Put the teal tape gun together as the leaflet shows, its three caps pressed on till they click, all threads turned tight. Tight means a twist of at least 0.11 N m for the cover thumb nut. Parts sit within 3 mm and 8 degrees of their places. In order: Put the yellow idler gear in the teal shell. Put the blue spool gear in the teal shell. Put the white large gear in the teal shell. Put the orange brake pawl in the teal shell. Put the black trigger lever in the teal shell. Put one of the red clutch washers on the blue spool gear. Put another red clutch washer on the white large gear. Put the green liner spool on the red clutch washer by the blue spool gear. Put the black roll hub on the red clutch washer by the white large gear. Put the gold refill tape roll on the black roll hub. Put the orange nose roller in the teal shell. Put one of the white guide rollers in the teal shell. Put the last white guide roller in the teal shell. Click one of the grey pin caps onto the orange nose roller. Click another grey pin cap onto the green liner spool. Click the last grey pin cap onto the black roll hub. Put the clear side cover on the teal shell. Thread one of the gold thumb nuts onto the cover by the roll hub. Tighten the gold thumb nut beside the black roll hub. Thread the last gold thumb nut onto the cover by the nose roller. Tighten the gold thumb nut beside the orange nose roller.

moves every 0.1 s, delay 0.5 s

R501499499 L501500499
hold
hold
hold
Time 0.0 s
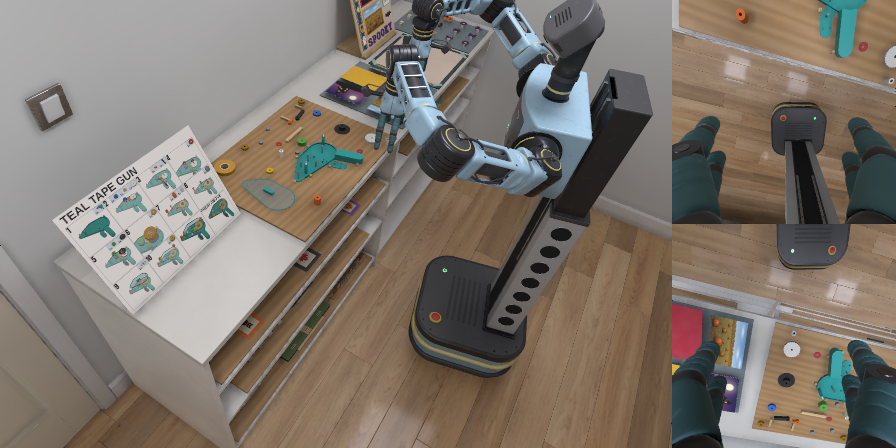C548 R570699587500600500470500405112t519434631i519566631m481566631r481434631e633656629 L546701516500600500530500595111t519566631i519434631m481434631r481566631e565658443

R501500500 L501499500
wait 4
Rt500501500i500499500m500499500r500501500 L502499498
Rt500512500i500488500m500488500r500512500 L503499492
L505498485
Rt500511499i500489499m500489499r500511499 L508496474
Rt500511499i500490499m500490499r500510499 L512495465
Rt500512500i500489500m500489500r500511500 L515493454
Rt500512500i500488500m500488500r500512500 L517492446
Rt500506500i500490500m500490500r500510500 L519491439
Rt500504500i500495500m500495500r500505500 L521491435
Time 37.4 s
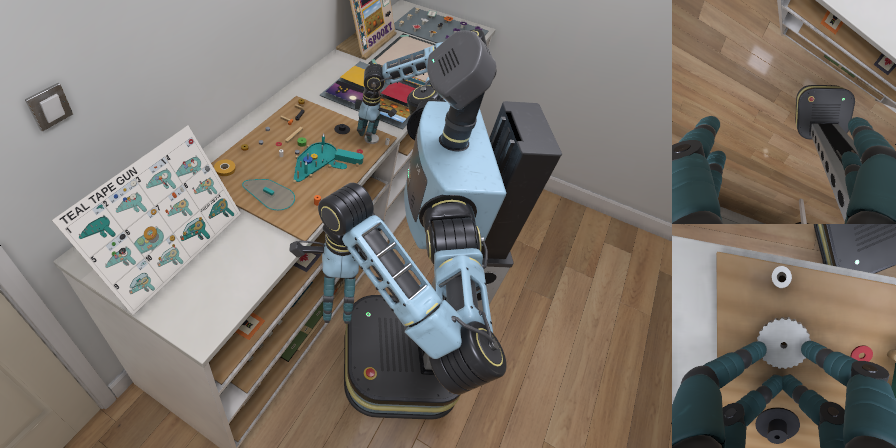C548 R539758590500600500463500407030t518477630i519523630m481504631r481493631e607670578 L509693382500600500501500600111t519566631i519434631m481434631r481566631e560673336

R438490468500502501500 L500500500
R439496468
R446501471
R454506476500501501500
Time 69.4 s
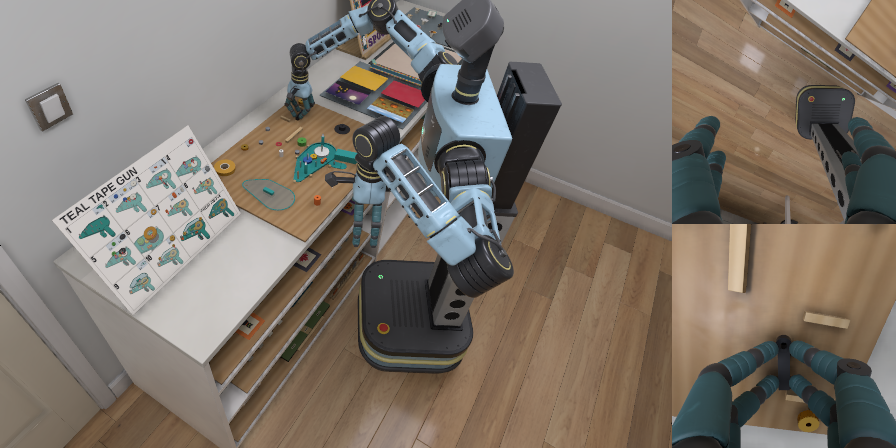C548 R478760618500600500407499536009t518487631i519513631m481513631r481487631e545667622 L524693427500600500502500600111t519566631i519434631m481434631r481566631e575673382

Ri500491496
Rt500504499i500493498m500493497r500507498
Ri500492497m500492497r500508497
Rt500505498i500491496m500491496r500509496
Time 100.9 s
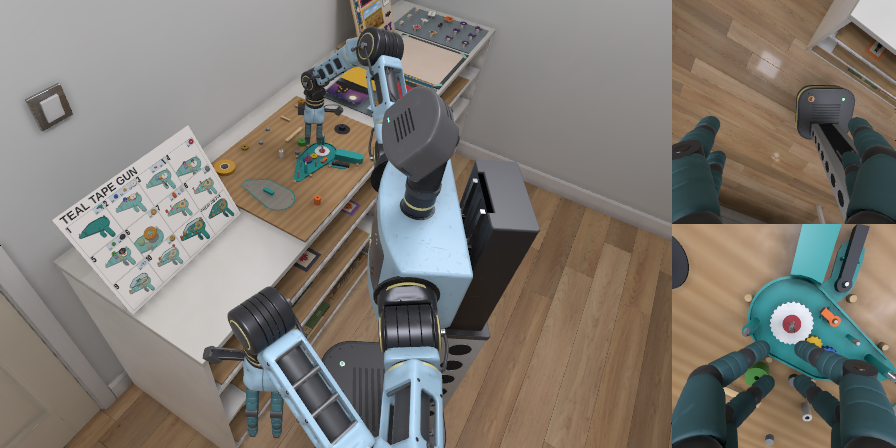C548 R490749570500600500508500400025t519479631i519520631m481519631r481480631e532648527 L481693330500600500503500600111t519566631i519434631m481434631r481566631e531673284

R493505503501491501500
hold
hold
hold
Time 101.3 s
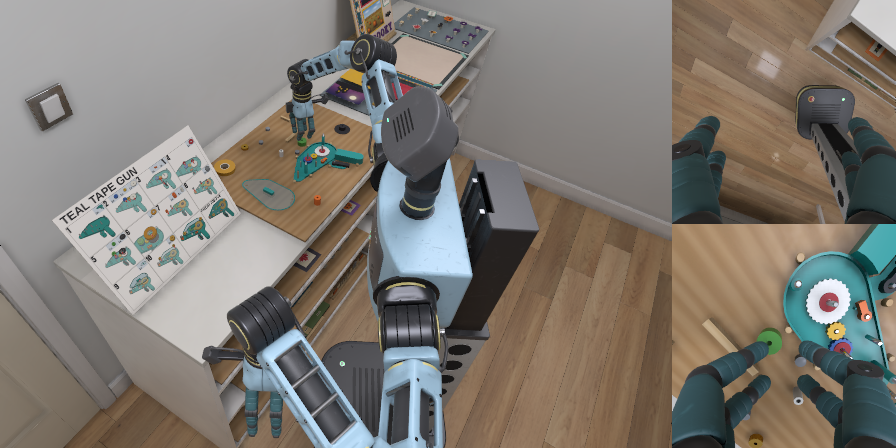C548 R481749575501600499545499411026t518479631i519521631m481521631r481479631e529656531 L481693330500600500503500600111t519566631i519434631m481434631r481566631e531673284

R501499499500500500500
hold
hold
R501507499
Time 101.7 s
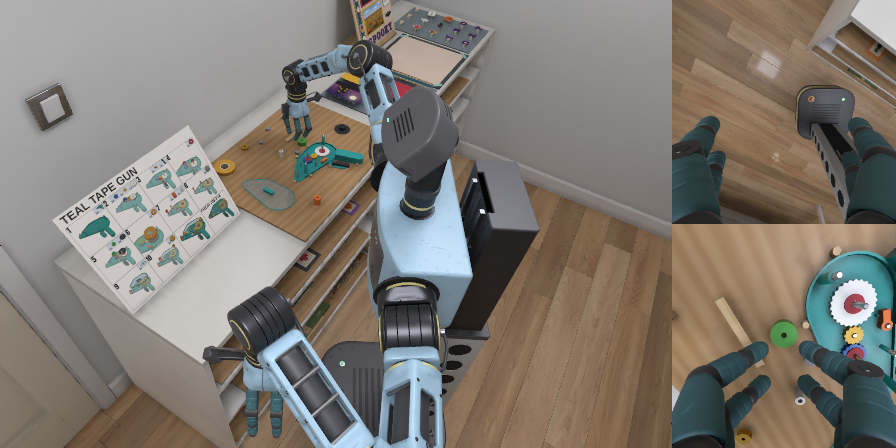C548 R478750576500600500555500416026t518479631i519521631m481521631r481479631e528658532 L481693330500600500503500600111t519566631i519434631m481434631r481566631e531673284

R501514499
R501518499
R501517500
R502513499
R502509499
R501504499
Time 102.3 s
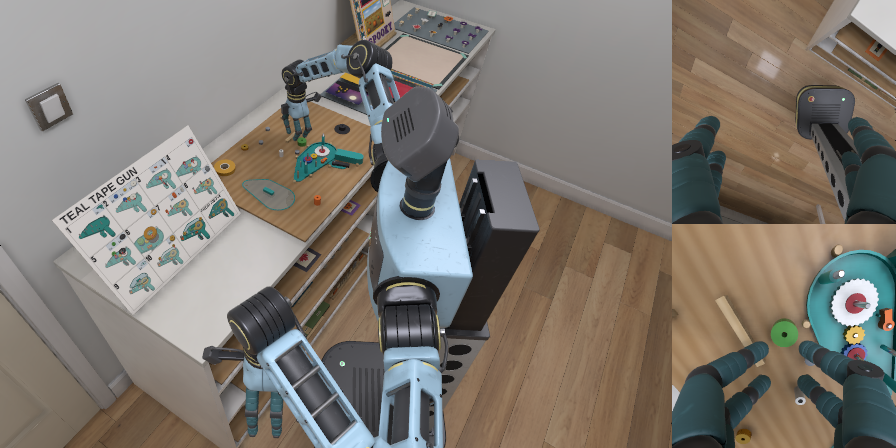C548 R478751576500600500555499417026t518479631i519521631m481521631r481479631e528659532 L481693330500600500503500600111t519566631i519434631m481434631r481566631e531673284

hold
hold
Rt500505500i500495500m500495500r500506500
hold
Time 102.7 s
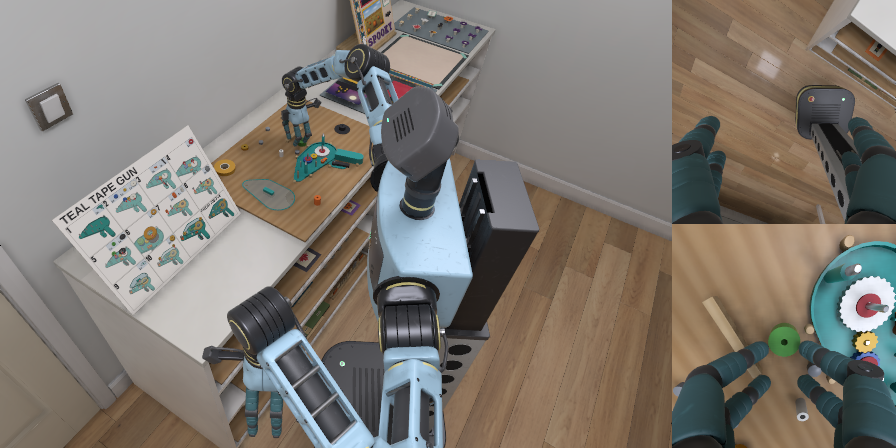C548 R478757576501600500555499416026t518479631i519521631m481521631r481479631e527662533 L481693330500600500503500600111t519566631i519434631m481434631r481566631e531673284

Rt500505500i500495500m500495500r500506500
Rt500499500i500501500m500495500r500506500
Ri500501500m500495500r500506500
Rm500495500r500506500
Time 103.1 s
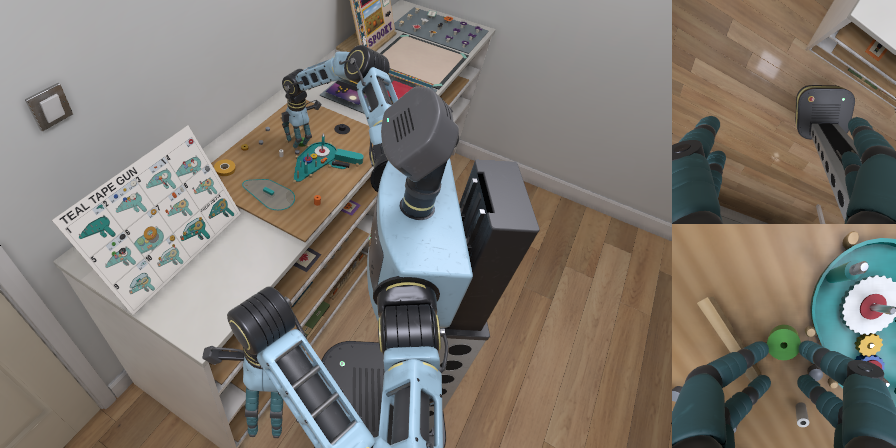C548 R478758576500600500555500417025t518480631i519520631m481520631r481480631e527663533 L481693330500600500503500600111t519566631i519434631m481434631r481566631e531673284

Rm500495500r500506500
Rm500495500r500506500
Rm500495500r500505500
Rm500495500
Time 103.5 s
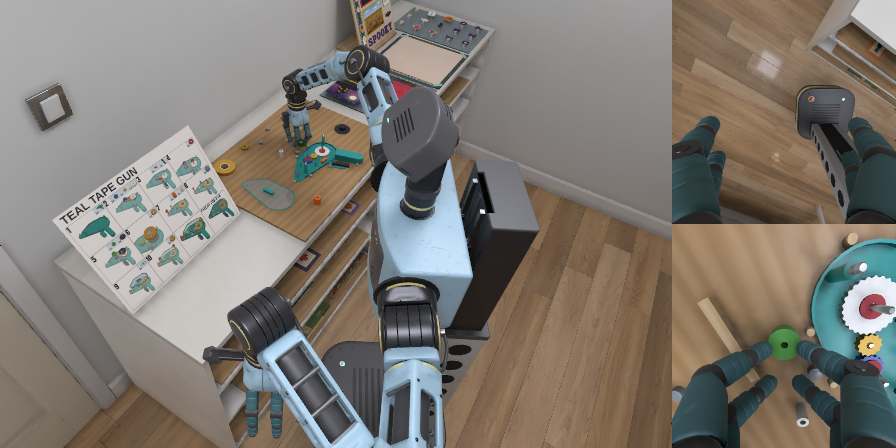C548 R478758576500600500555500417023t518481631i519520631m481514631r481487631e527662533 L481693330500600500503500600111t519566631i519434631m481434631r481566631e531673284

Rt500503499i500494498m500496498r500504498
Rt500506498i500490497m500492496r500508495
Rm500493496
Rt500505499i500492498m500492496r500509496
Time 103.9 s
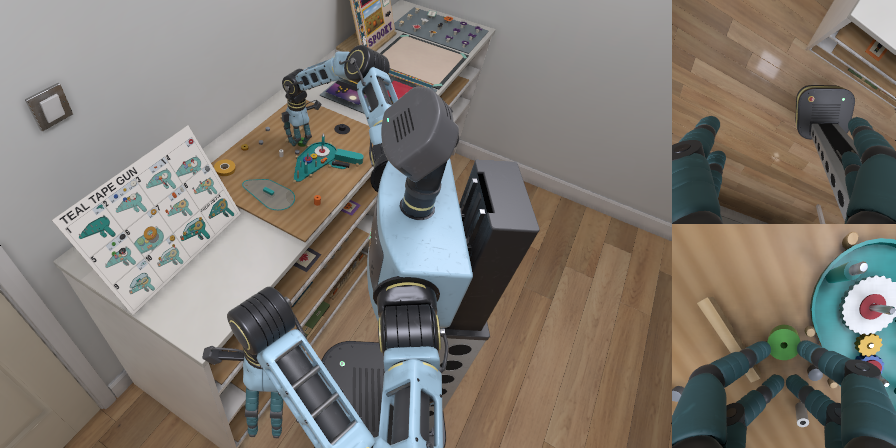C548 R478758576500600500555500417023t518481631i519520631m481508631r481494632e527662533 L481693330500600500503500600111t519566631i519434631m481434631r481566631e531673284

Rt500504499i500493498m500491496r500510496
Rt500505499i500492497m500490495r500512495
Rt500506498i500491496m500488494r500513494
Rt500507498i500489496m500487494r500514493
Rt500508497i500488495m500486493r500515492
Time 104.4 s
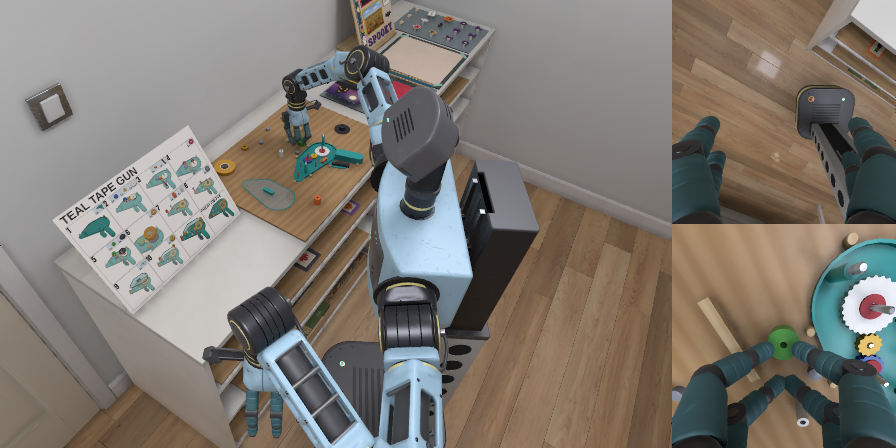C548 R478758576500600500555500417013t518485630i519514630m481507631r481495631e527662533 L481693330500600500503500600111t519566631i519434631m481434631r481566631e531673284

R501497500500499501500m500485492
R501490500
R501482497500502501500
R502474492500506501500
R505473483500514500500
R508476473500522500500
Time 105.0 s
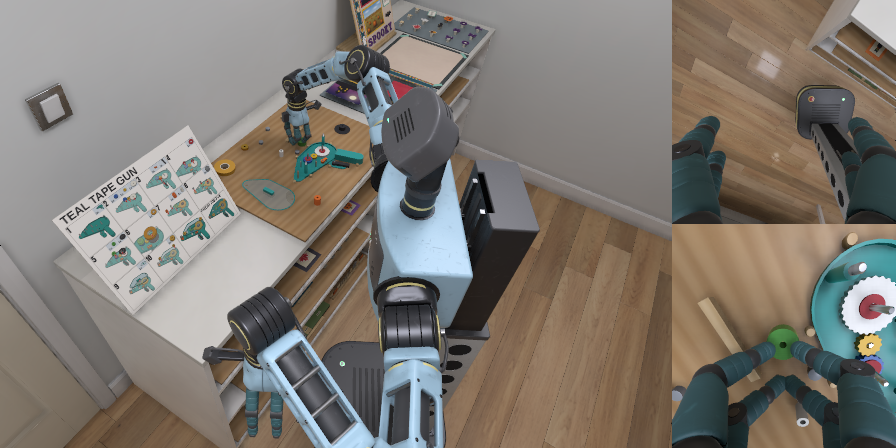C548 R478758576500600500555500417012t518485630i519513630m481507631r481496631e527662533 L481693330500600500503500600111t519566631i519434631m481434631r481566631e531673284

R510482466500529500500
R511488462500531500500
R511494464499530500500
R510499469499526499500
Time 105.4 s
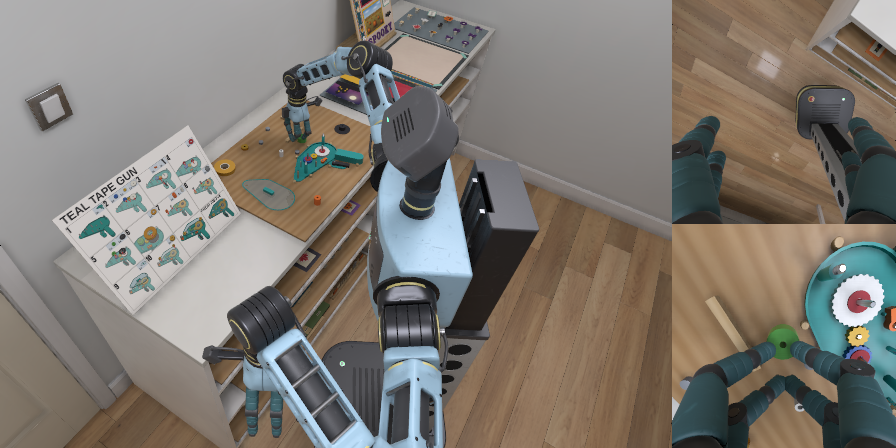C548 R478751574499600500550500414012t518485630i519513630m481506630r481496631e529656531 L481693330500600500503500600111t519566631i519434631m481434631r481566631e531673284

R508503476499520499500
R505505483499514500500
R503505490499509500500
hold
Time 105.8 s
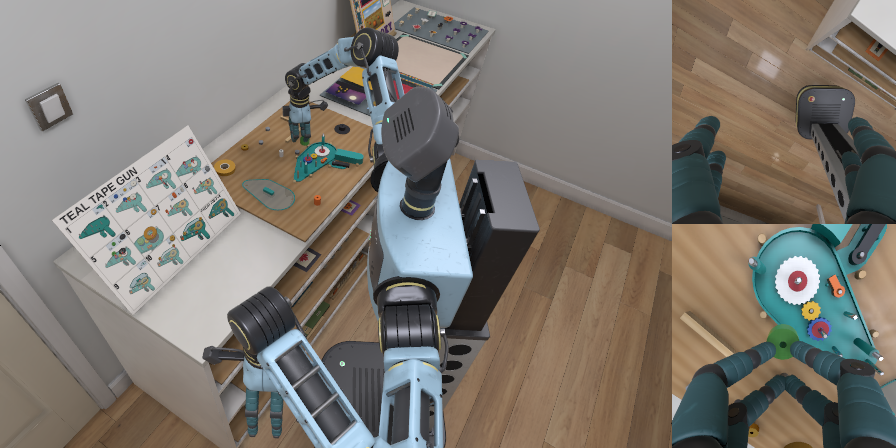C548 R481746562499600501519501402012t518485630i519513630m481506630r481496631e530644525 L481693330500600500503500600111t519566631i519434631m481434631r481566631e531673284

hold
hold
R501499499
hold
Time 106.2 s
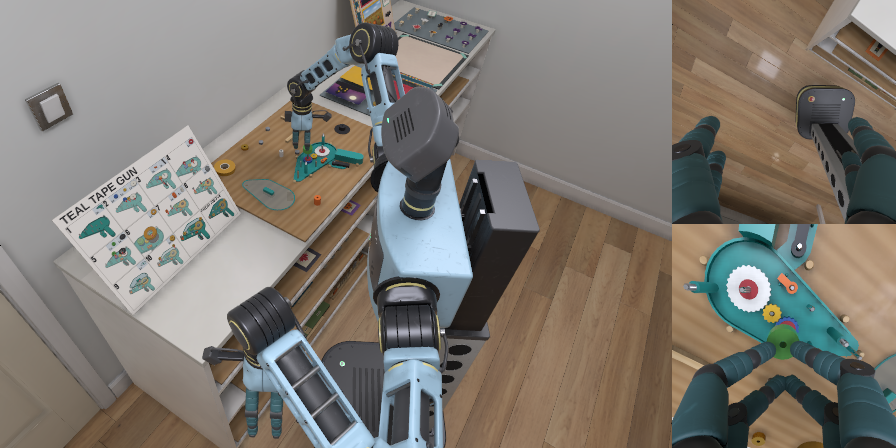C548 R483748555499600500499500400012t518485630i519513630m481506630r481496631e528640521 L481693330500600500503500600111t519566631i519434631m481434631r481566631e531673284

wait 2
R500500500501500500500
R500502501
R501504500
R501505500
R501505500
R501505500
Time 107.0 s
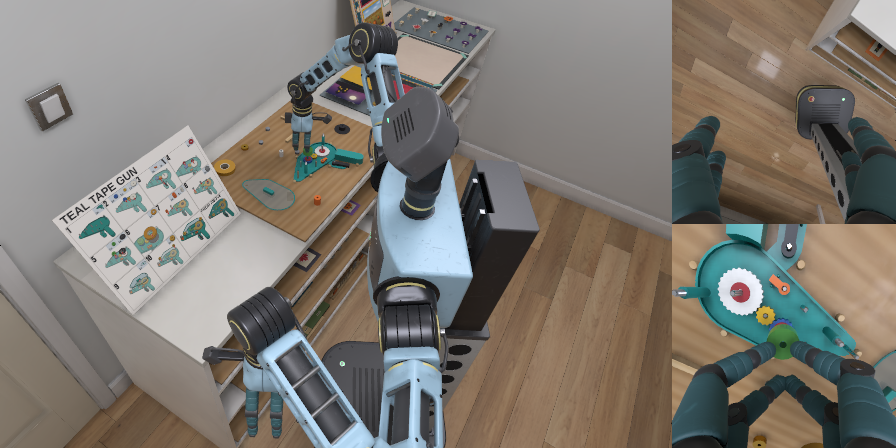C548 R483748555500600500498500400012t518485630i519513630m481506630r481496631e528640521 L481693330500600500503500600111t519566631i519434631m481434631r481566631e531673284

R501506500
R501506499
R501506499
R501506500
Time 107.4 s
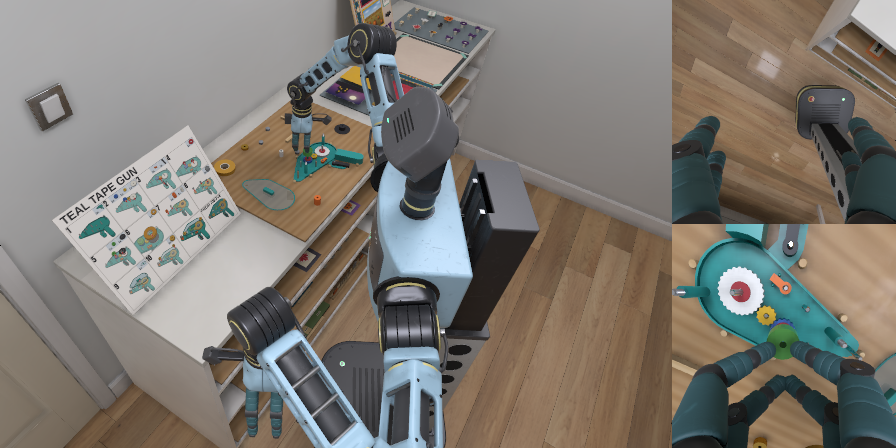C548 R483749555500600501498501400012t518485630i519513630m481506630r481496631e527641522 L481693330500600500503500600111t519566631i519434631m481434631r481566631e531673284

R501506500
R501506500
R501505500
hold
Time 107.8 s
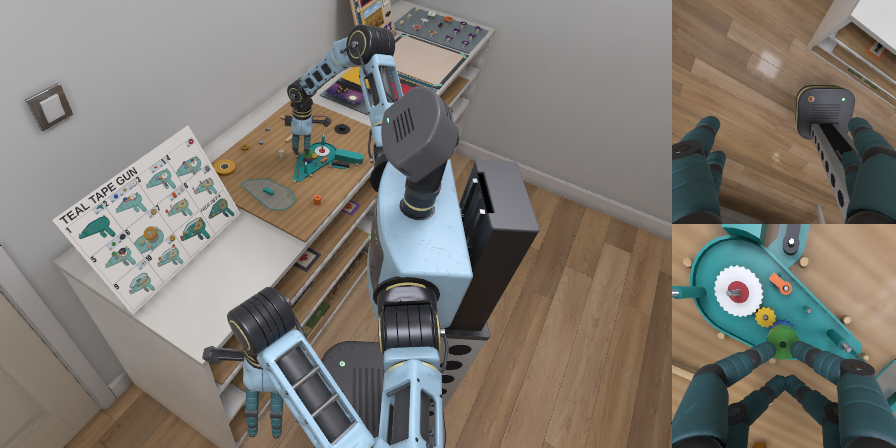C548 R483752555500600501498501400012t518485630i519513630m481506630r481496631e526642522 L481693330500600500503500600111t519566631i519434631m481434631r481566631e531673284

hold
hold
hold
Rt501506498i500489496m500488494r500513493
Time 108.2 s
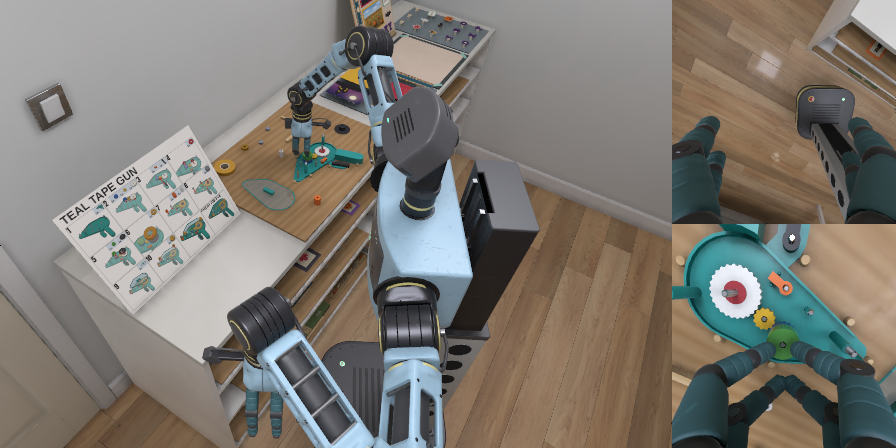C548 R483754555500600501498500400012t518485630i519513630m481506630r481496631e526644523 L481693330500600500503500600111t519566631i519434631m481434631r481566631e531673284

R501499499499500500500t501502499i500496498m500498497r500502497
Rt500497501i500503501m500509500r500490500
Rt500496501i500506501m500512501r500485501
Rt500495501i500507501r500487501
Rt500497501i500504501
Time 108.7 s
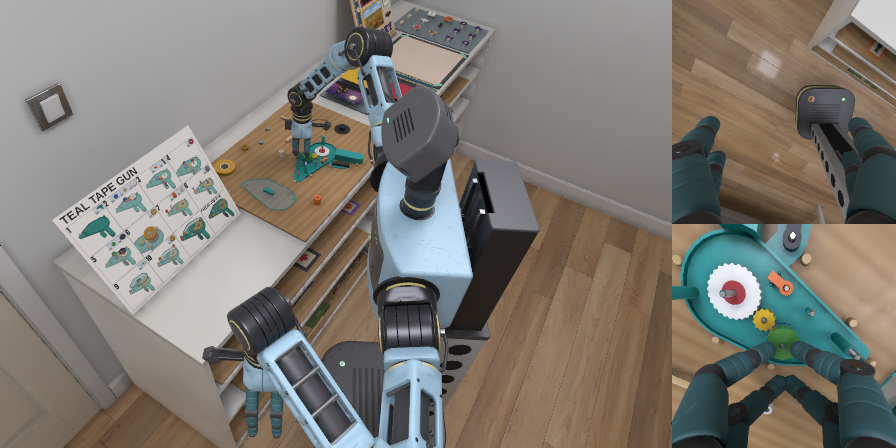C548 R483754555500600501498501400012t518485630i519513630m481506630r481496631e526644523 L481693330500600500503500600111t519566631i519434631m481434631r481566631e531673284

Rt500499500
hold
R502496502
R504490505501499499500
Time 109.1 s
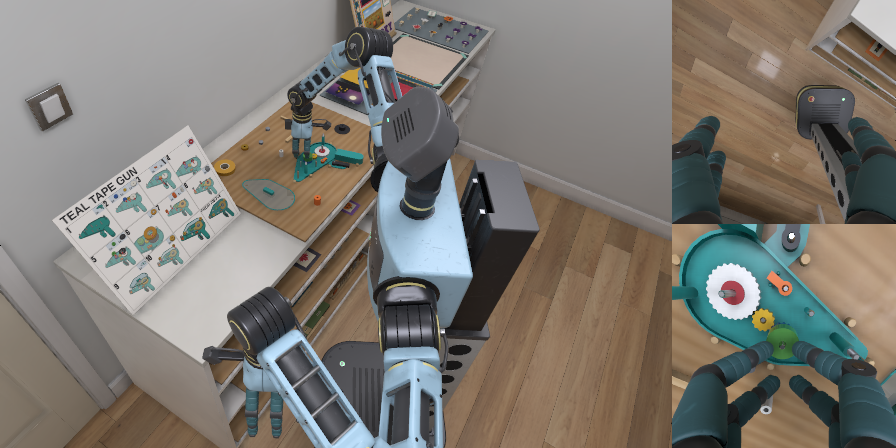C548 R483754555500600500498500400020t519482631i519518631m481516631r481484631e526644523 L481693330500600500503500600111t519566631i519434631m481434631r481566631e531673284

R509484513501497499500
R515481523501495500500
R523481535500492500500t500501500i500497499m500497499r500503499
R531484546500490500500t500505498i500491497m500491497r500508497
R537488554500488500500t500501499i500497499m500497499r500503499
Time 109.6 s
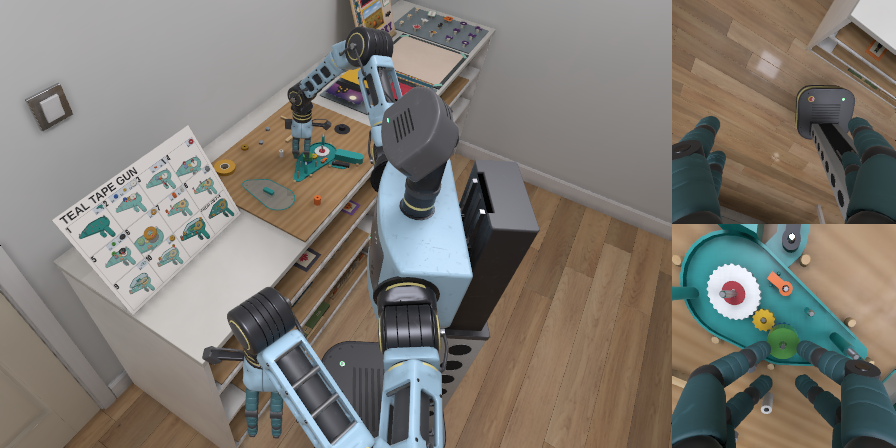C548 R484753556500600500498500400023t519481631i519519631m481519631r481481631e526644523 L481693330500600500503500600111t519566631i519434631m481434631r481566631e531673284

R540492559500487500500t500504499i500493498m500493498r500507498
R541496560500487499500t500499501i500500501m500500501r500500501
R540500559501487499500t500503499i500494498m500494498r500505498
R537504553501488499500t500499501i500505502m500505502r500496502
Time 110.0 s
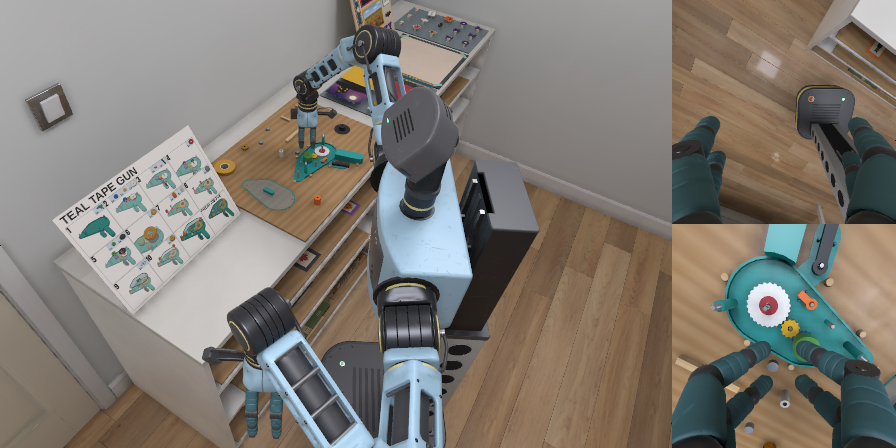C548 R490747566500600500506500400018t519482630i519516630m481516630r481483630e533644525 L481693330500600500503500600111t519566631i519434631m481434631r481566631e531673284

R531507545501490500500
R524510534501493500500
R517511523501495500500
R510509513i500501500
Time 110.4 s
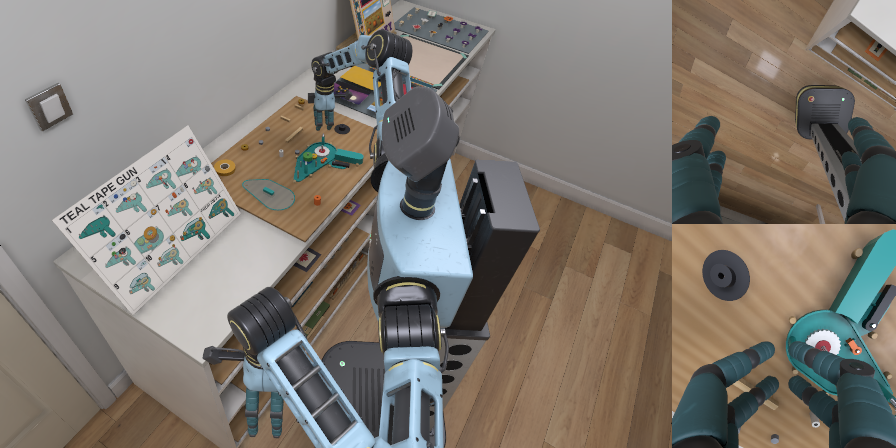C548 R503745586500600499521499402012t519484630i519512629m481512629r481487629e540652531 L481693330500600500503500600111t519566631i519434631m481434631r481566631e531673284

R505505506
hold
hold
hold
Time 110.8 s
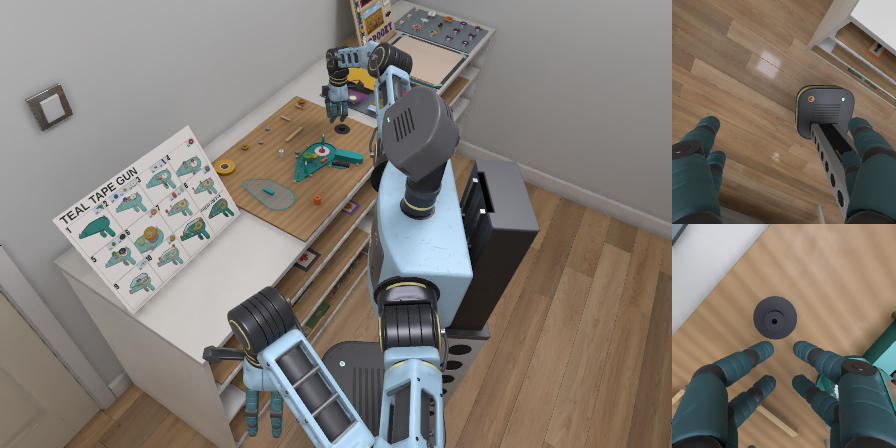C548 R512748599500600499530499405017t519483631i519517631m481516631r481484631e542663535 L481693330500600500503500600111t519566631i519434631m481434631r481566631e531673284

R501507499501500500500
R501515499
R501519499
R501518499
R501514499
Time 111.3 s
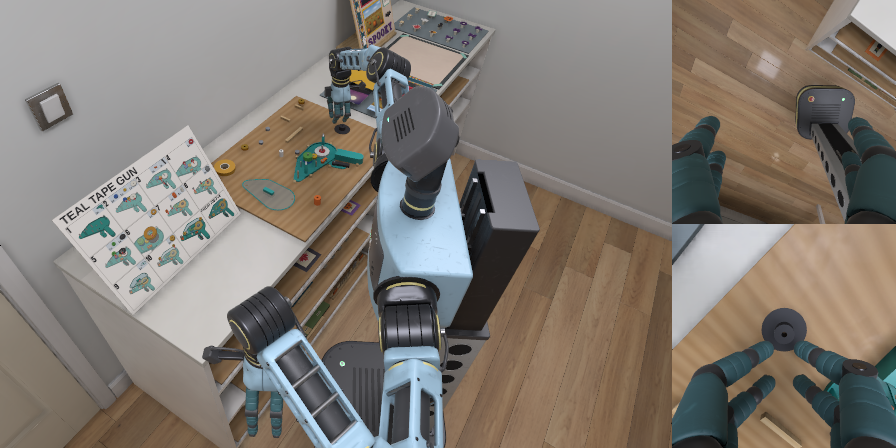C548 R513750600500600500531500405018t519483631i519517631m481517631r481484631e542665536 L481693330500600500503500600111t519566631i519434631m481434631r481566631e531673284

R501510499
hold
hold
hold
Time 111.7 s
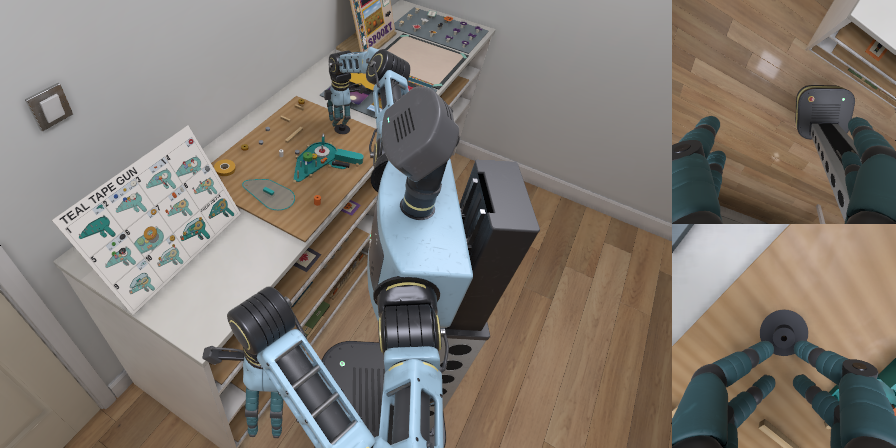C548 R513755600500600500531500405018t519483631i519517631m481517631r481484631e542668537 L481693330500600500503500600111t519566631i519434631m481434631r481566631e531673284

Rt500504500i500495500m500495500r500505500
hold
Rt500504500i500495500m500494500r500505500
Rt500499500i500501500m500494500r500505500
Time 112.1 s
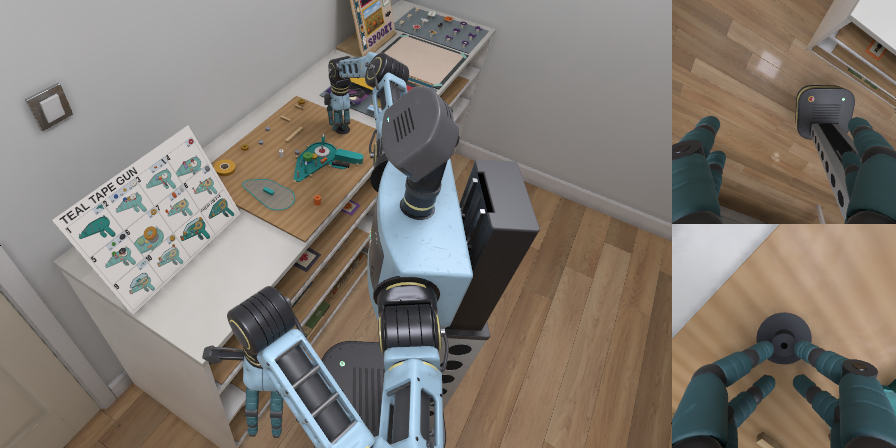C548 R513758600500600500531500405018t519483631i519517631m481517631r481484631e541670537 L481693330500600500503500600111t519566631i519434631m481434631r481566631e531673284

Rm500495500r500505500
Rm500494500r500505500
Rr500505500
Rt500502499i500495498m500496498r500503498
Rt500507498i500488496m500491495r500509495
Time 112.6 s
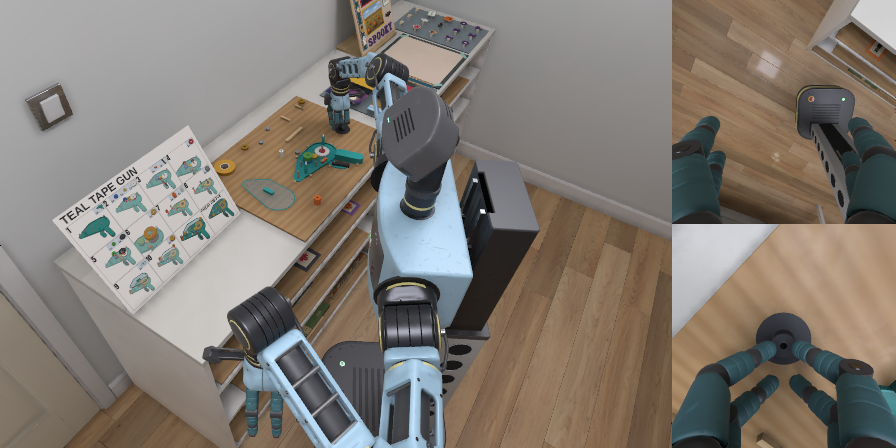C548 R513758600500600501531500405012t519486631i519514632m481511631r481488631e541670537 L481693330500600500503500600111t519566631i519434631m481434631r481566631e531673284

Rt500511496i500483493m500485491r500514492
Rt500508497i500487495m500487493r500513494
Rt500507497i500488495m500486493r500514493
Rt500508497i500487495
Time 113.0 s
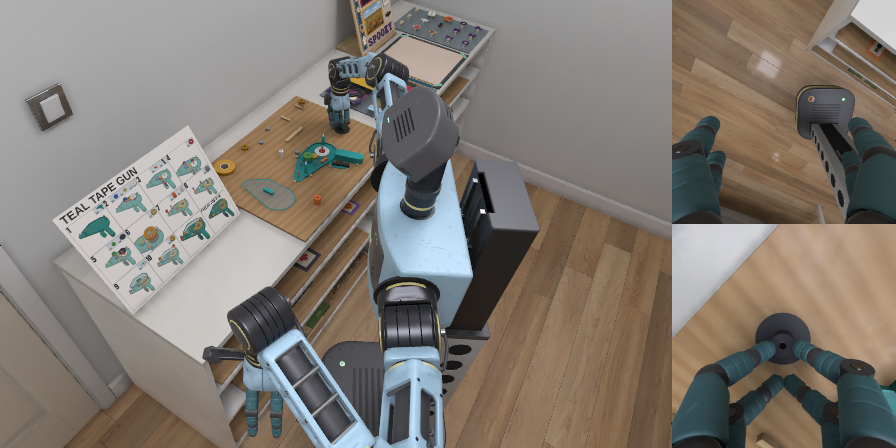C548 R513758600500600501531500405015t519485631i519516631m481507632r481493631e541670537 L481693330500600500503500600111t519566631i519434631m481434631r481566631e531673284

hold
hold
R501492498
R499484496500499501500
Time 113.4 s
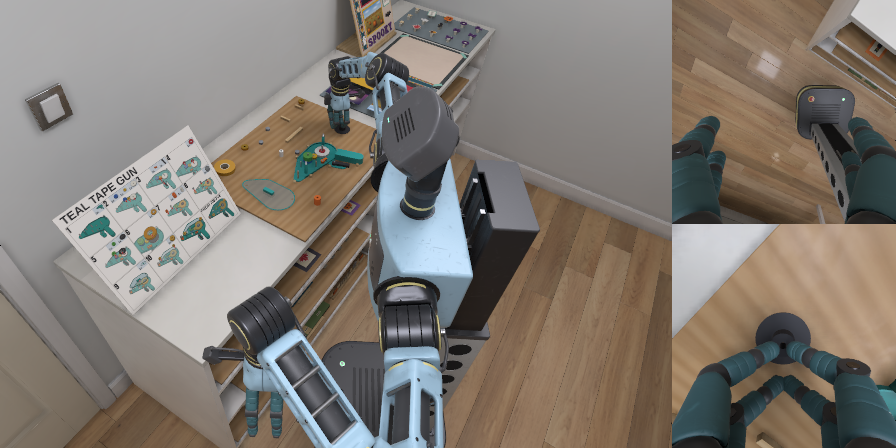C548 R513758600500600501531500405006t518488630i519510630m481505630r481494630e541670537 L481693330500600500503500600111t519566631i519434631m481434631r481566631e531673284

R496472490500497501500
R493465481500494501500
R487463467500489500500
R482466454500485500500
R477472444499481500500
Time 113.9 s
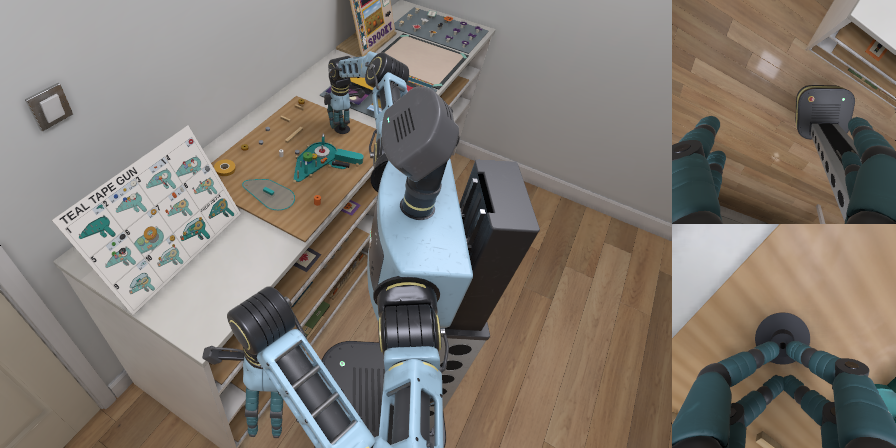C548 R513756600500600500532500405005t518488630i519510630m481505630r481494630e542668537 L481693330500600500503500600111t519566631i519434631m481434631r481566631e531673284

R475479438499479500500
R475488437499479500500
R476496441499480500500
R482508454499485500500
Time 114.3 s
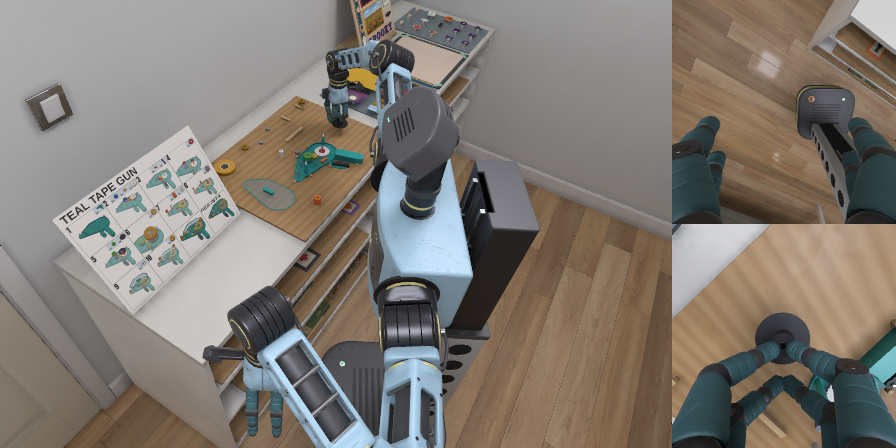C548 R509745591500600501541501409005t518488630i519510630m481505630r481494630e543654532 L481693330500600500503500600111t519566631i519434631m481434631r481566631e531673284

R488519470499490500500
R494523484
R498521493
R500513498
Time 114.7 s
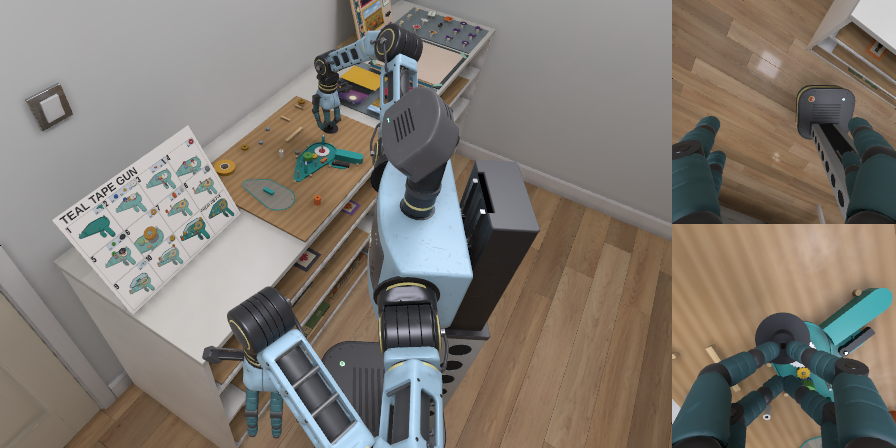C548 R500740571500600501561501421005t518488630i519510630m481505630r481494630e544642525 L481693330500600500503500600111t519566631i519434631m481434631r481566631e531673284

hold
hold
hold
hold
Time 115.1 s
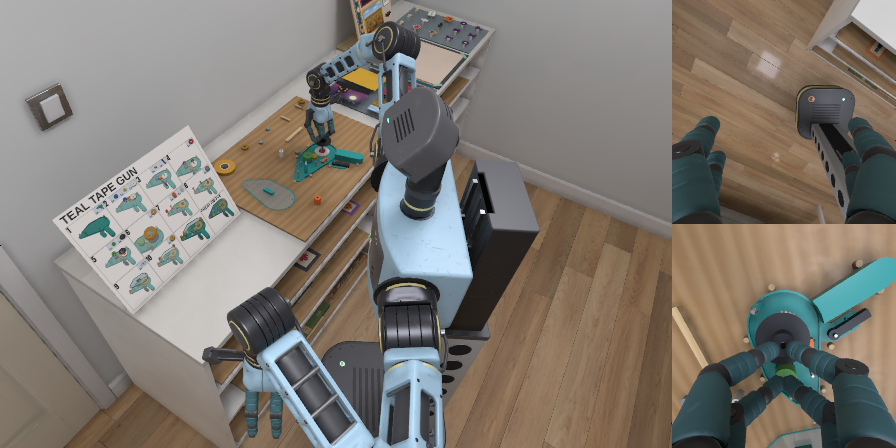C548 R497746563500600501568500427005t518488630i519510630m481505630r481494630e542642525 L481693330500600500503500600111t519566631i519434631m481434631r481566631e531673284

hold
R501500499
R501502499
R501504499
R501505500
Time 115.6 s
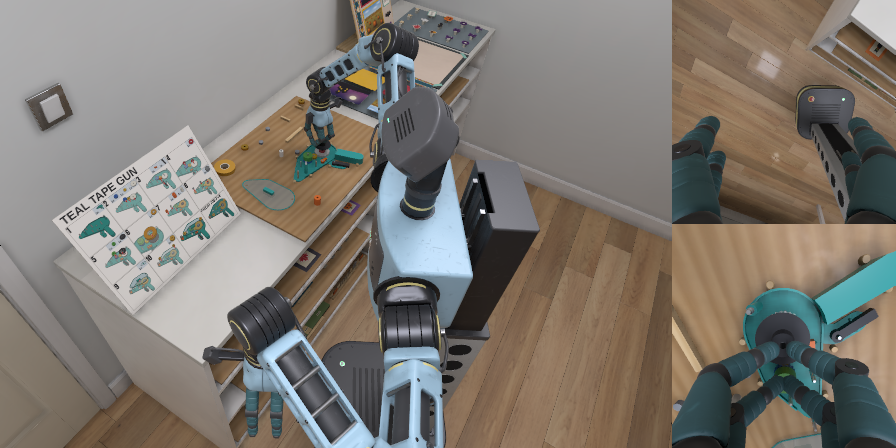C548 R497748563500600500568500427005t518488630i519510630m481505630r481494630e542643526 L481693330500600500503500600111t519566631i519434631m481434631r481566631e531673284

R501506500
R501506500
R501506499
R500505499
R500505499
R500506500
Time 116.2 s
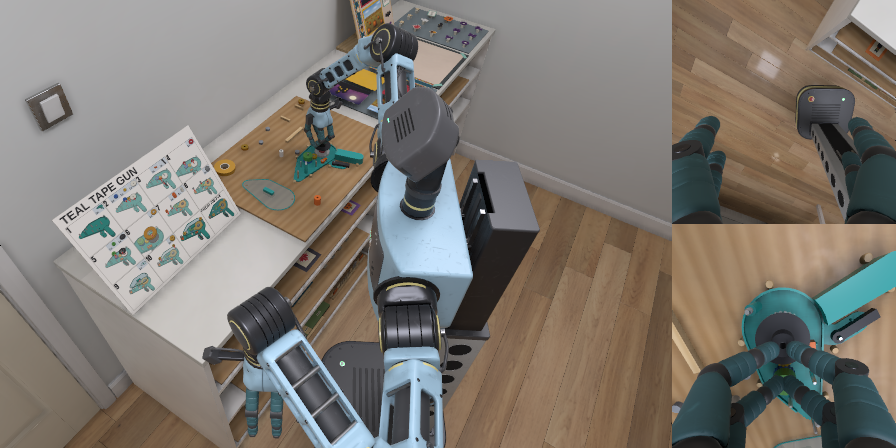C548 R497749563500600500568500427005t518488630i519510630m481505630r481494630e541644526 L481693330500600500503500600111t519566631i519434631m481434631r481566631e531673284

R501506500
R501506500e495503501
R501505499
R501503499
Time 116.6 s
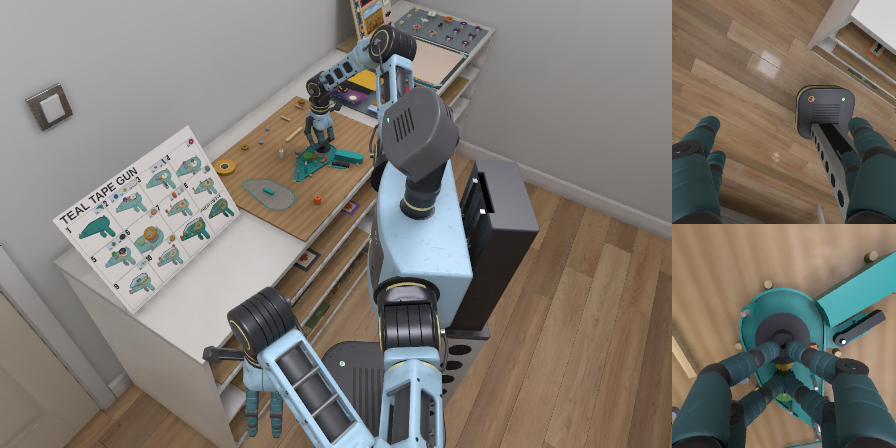C548 R497752563500600500568500427005t518488630i519510630m481505630r481494630e541645527 L481693330500600500503500600111t519566631i519434631m481434631r481566631e531673284

hold
hold
R501500500
hold
